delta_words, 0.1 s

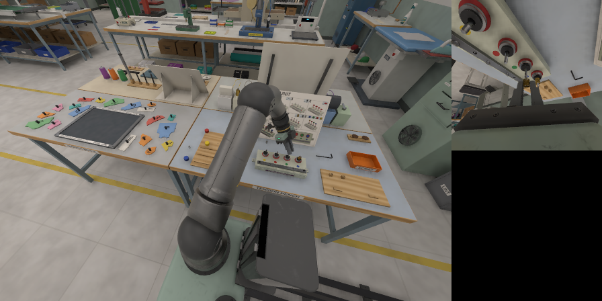R 342 628 525, 42 81 -41, 69 0 72, 14. Base. Camera 736, 0 77 64, 100 0 0

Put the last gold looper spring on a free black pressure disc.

R right 1 down 3 close 6
